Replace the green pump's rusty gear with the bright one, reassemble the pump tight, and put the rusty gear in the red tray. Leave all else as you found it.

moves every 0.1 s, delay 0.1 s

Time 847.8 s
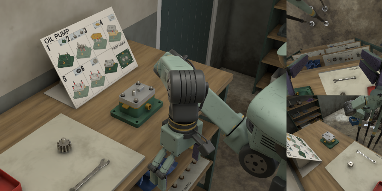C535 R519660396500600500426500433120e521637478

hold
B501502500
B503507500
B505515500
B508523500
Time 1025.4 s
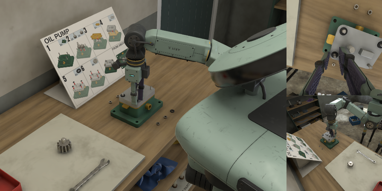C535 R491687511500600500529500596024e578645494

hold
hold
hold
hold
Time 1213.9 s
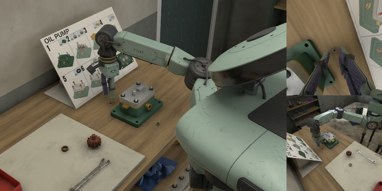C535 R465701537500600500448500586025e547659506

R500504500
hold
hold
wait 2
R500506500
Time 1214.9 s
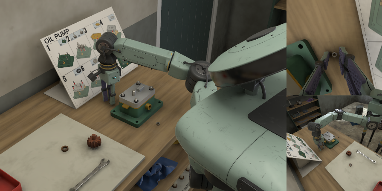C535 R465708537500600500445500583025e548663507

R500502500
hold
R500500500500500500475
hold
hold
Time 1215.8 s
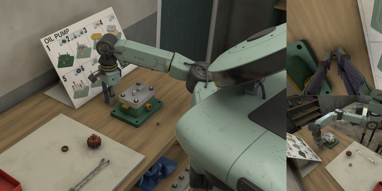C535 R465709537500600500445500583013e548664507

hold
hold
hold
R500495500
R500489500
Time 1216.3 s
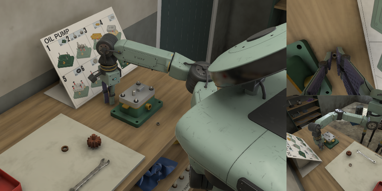C535 R465709537500600500445500583011e548664507

R500483500
R500479500500497500500
R500471500500482500500
R500464499500466500500
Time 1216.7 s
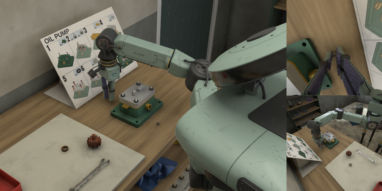C535 R465702537500600500443500582011e548661507

R501459497500454500500
R505457494500448500500
R514464484500445500500e511479493
R522477474500445499500e526485493
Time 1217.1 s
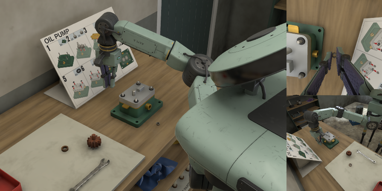C535 R466685536499600500406499534011e545655505

R525490469500449499500e531493495
R525498470499453499500e532496495
R520504476499463499500e526500496
R513507484499475500500e516507500
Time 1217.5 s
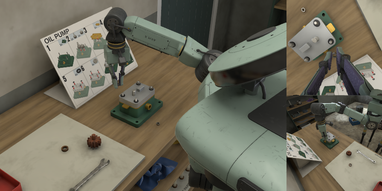C535 R475679524500600501408500461011e557650502

R506507492499487500500e508506501
hold
hold
hold
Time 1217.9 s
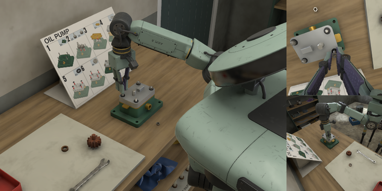C535 R479681520500600500420500440011e562651502

R500503500
R500505500
R500506500
R500506500
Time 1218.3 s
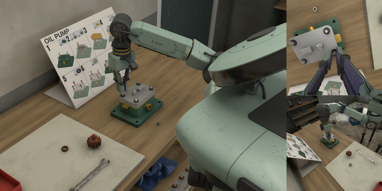C535 R479682520500600500420500441011e562652502

R500507500
R500506500
R500504500
hold
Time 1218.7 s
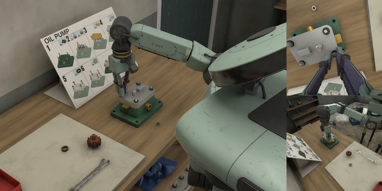C535 R479685520500600500420500441011e563653503

hold
R500500500500523500500
R500500500500546500500
R500500499500556500500
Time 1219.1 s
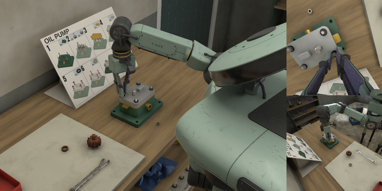C535 R479685520500600500408500460011e563652502

R500500499500556500500
R500500500500556500500
R500500500500557500500
R500500500500558500500e501492496
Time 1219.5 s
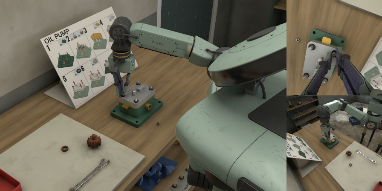C535 R479685520500600500409500541011e564645499

R500500500500556500500e501497498
R500500500500556500500e500501500
R500500500500557500500e500499499
R500500500500558500500e500501501
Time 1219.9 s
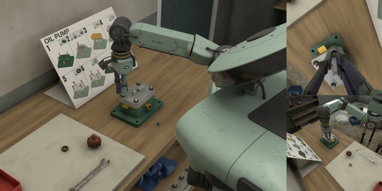C535 R479685520500600500468500595011e564643498

R500500500500557500500e500504502
R500500500500557500500e500502501
R500500500500557500500e499501501
R500501500500558500500e500499500
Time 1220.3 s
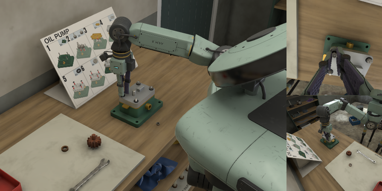C535 R479685520500600500549500587011e564644498

R500501500500557500500e500500500
R500501500500557500500e500499499
R500501500500556500500e500501500
R500501500500556500500e500500500
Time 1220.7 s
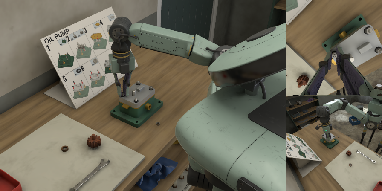C535 R479685520500600500598500521011e564643498

R500501500500557500500e499501501
R500501500500556500500e500499500
R500501500499557500500e500501501
R501501500499557500500e500500500
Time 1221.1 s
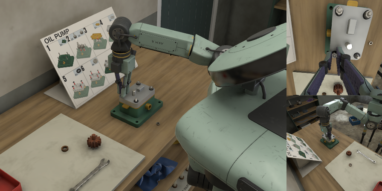C535 R479685520500600500581500442011e564643498

R500501500500554500500
R500501500500543500500
R500500500500531500510
R500500500500516500508
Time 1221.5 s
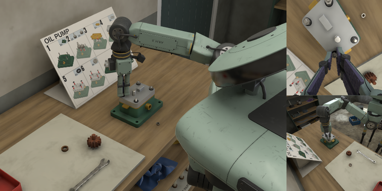C535 R479685520500600500524500403011e564640496

R500500500500505500500
hold
R500500500500496500500
R500500500500477500500e499512507
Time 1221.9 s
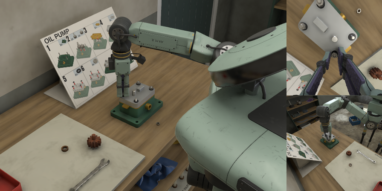C535 R479685520500600500516500401019e564639496

R500500500500456500500
R500501500500445500500
R500500500500443500500
R500500499500443500500
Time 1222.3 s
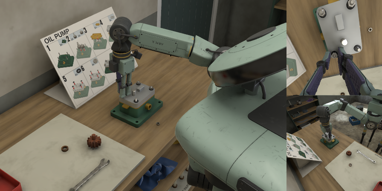C535 R479685520500600500571500430019e564645499

R499500500500442500500
R499501500500444499500
R500500500500444499500e499505502
R500500499500443500500
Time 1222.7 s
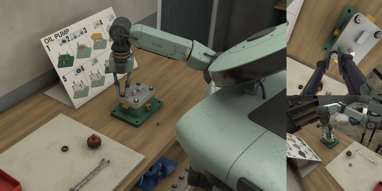C535 R478685520500600500600500506019e563652502

R500500499500443500500e501500500
R500500500500442500500e501499499
R500500500500444500500e500501500
R500500500500443500500e501499499
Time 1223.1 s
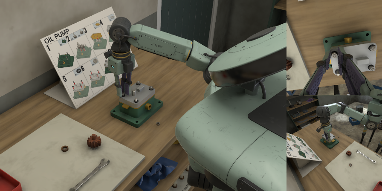C535 R479685520500600500562500578019e563652502

R500500500500443500500
R501500500500444500500e501498499
R500500500500443500500
R500500500500443500500e501497499
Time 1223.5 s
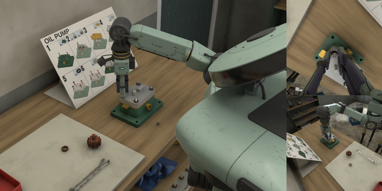C535 R479685520500600500485500599019e563652502

R500500500500442500500e501499500
R501500500500443500500e500501501
R500500500500443500500e500500500
R500501501500442500500
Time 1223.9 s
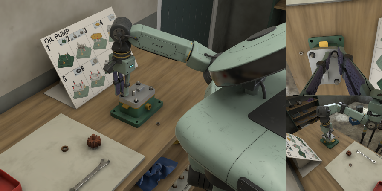C535 R479685520500600500416500555019e563653502

R500500501500443500500e500498499
R500500500500443500500e500498499
R500499500500445500500e500497499
R500500500500453500500e500497499
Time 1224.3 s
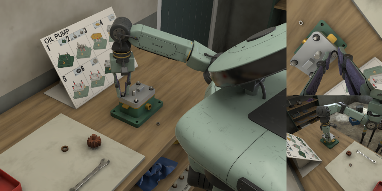C535 R479685520500600500404500473019e563652502

R500500500500465500500
R500500500500480500500
hold
hold
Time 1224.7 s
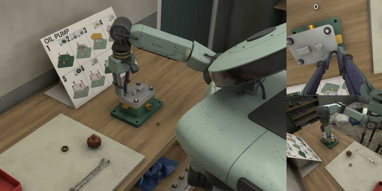C535 R479685520500600500424500435019e563653502

hold
R500500500500500500500
R500499500500499500481
hold
R500500500
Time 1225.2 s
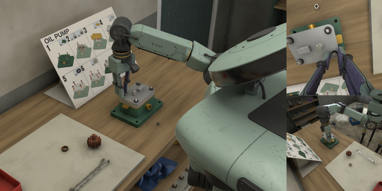C535 R479685520500600500424500435018e563653503

hold
hold
hold
hold
